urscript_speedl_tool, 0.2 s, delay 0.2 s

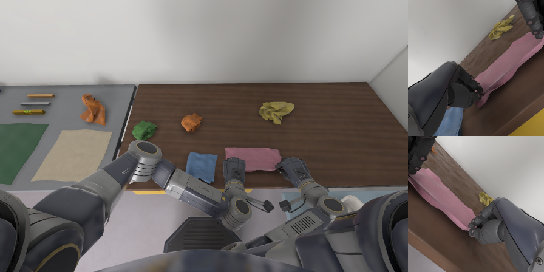R 307 639 256, 0 90 44, -21 -43 88, 0, tips 15 40 125, 22 51 126, 4 47 125, -12 47 122, -28 49 109. L 124 640 255, 0 90 44, -19 43 -88, 0, tips 13 -42 124, 21 -50 126, 1 -51 126, -13 -47 122, -27 -49 109. Base. Head 0 57. Camera 1470, 0 84 54, 100 0 0

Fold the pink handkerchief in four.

speedl(in_tool([0.000, 0.000, 0.000, 0.00, 0.00, 0.00]), a=5) # right
rq_move(255) # right
set_thumb([0.000, 0.000, 0.000]) # right
set_index([0.000, 0.000, 0.000]) # right
set_middle([0.000, 0.000, 0.000]) # right
set_ring([0.000, 0.000, 0.000]) # right
set_little([0.000, 0.000, 0.000]) # right
speedl(in_tool([0.000, 0.001, 0.005, 0.00, 0.00, 0.00]), a=5) # left
rq_move(255) # left
set_thumb([0.000, 0.000, 0.000]) # left
set_index([0.000, 0.000, 0.000]) # left
set_middle([0.000, 0.000, 0.000]) # left
set_ring([0.000, 0.000, 0.000]) # left
set_little([0.000, 0.000, 0.000]) # left
set_base([0.000, 0.000, 0.00])
set_head([0.00, 0.00])
